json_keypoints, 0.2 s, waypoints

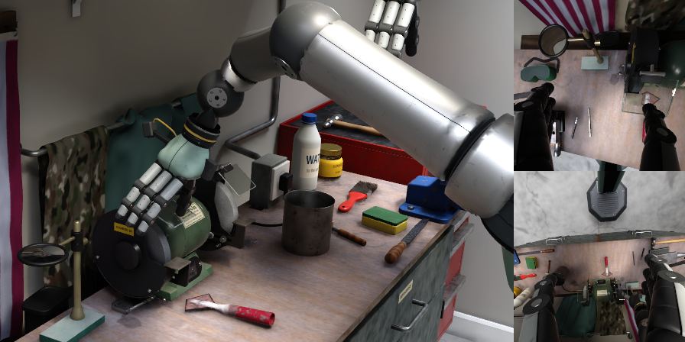R 387 -138 532, 0 0 -100, 0 100 0, 126, tips 0 -75 145, 23 74 147, 0 74 147, -23 74 147. L 705 47 237, 35 19 -92, 1 -98 -20, 126, tips 0 76 145, 23 -74 147, 0 -74 147, -23 -74 147. Camera -49 1155 796, 43 -84 -33, -87 -48 7
{"right": {"points": [387.5, -138.4, 652.4, 387.2, -211.3, 532.3, 387.4, -65.2, 532.5], "thumb": [0.0, -75.3, 145.1], "index": [23.0, 73.6, 146.7], "middle": [0.0, 73.6, 146.7], "ring": [-23.0, 73.6, 146.7]}, "left": {"points": [663.3, 23.4, 347.2, 706.0, -24.8, 222.4, 704.4, 118.3, 252.1], "thumb": [0.0, 75.8, 144.8], "index": [23.0, -74.0, 146.6], "middle": [0.0, -74.0, 146.6], "ring": [-23.0, -74.0, 146.6]}}

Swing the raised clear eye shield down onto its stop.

{"right": {"points": [388.1, -138.2, 652.2, 387.8, -211.2, 532.2, 388.0, -65.1, 532.3]}, "left": {"points": [672.1, 23.4, 326.2, 713.6, -25.0, 201.0, 712.1, 118.1, 230.4], "thumb": [0.0, 75.7, 144.9]}}
